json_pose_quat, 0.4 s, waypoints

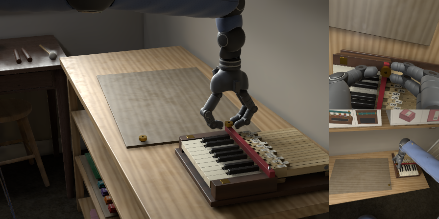R 821 -568 76, 0 0 -100, 100 3 0, 29, tips 0 -27 158, 15 25 160, -15 25 160. Base. Camera 174 -1884 714, 30 88 -37, 94 -33 -1
{"arm": {"position": [0.821, -0.568, 0.076], "rotation": [0.001, -0.697, -0.717, 0.002], "gripper": 0.029, "thumb": [0.000, -0.027, 0.158], "index": [0.015, 0.025, 0.160], "middle": [-0.015, 0.025, 0.160]}, "base": [0.000, 0.000, 0.000]}

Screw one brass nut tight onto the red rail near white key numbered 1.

{"arm": {"position": [0.823, -0.569, 0.076], "rotation": [0.001, -0.363, -0.932, 0.001], "thumb": [0.000, -0.026, 0.159]}}
